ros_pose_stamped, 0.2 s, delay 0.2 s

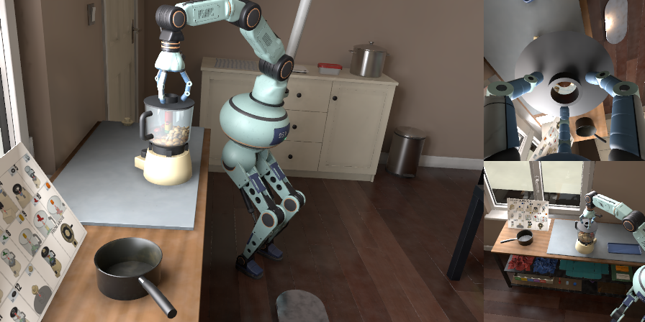R -60 -652 304, 1 -1 -100, 98 -20 1, 75, tips 0 -45 146, 40 23 146, -40 23 146. Base. Camera 926 -1697 694, -50 77 -39, 82 57 9
pose: {position: {x: -0.0601, y: -0.6521, z: 0.3038}, orientation: {x: 0.776, y: 0.631, z: 0.001, w: 0.006}}
gripper: {position: 0.0754}
thumb: {thumb_x: 0.0000, thumb_y: -0.0455, thumb_z: 0.1463}
index: {index_x: 0.0397, index_y: 0.0227, index_z: 0.1463}
middle: {middle_x: -0.0395, middle_y: 0.0232, middle_z: 0.1465}
base: {forward: 0.0000, left: 0.0000, turn_left: 0.000}

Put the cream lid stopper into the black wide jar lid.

pose: {position: {x: -0.0606, y: -0.6520, z: 0.3178}, orientation: {x: 0.776, y: 0.631, z: 0.001, w: 0.006}}
gripper: {position: 0.0664}
thumb: {thumb_x: 0.0000, thumb_y: -0.0380, thumb_z: 0.1463}
index: {index_x: 0.0332, index_y: 0.0187, index_z: 0.1463}
middle: {middle_x: -0.0331, middle_y: 0.0192, middle_z: 0.1465}
base: {forward: 0.0002, left: 0.0002, turn_left: 0.000}
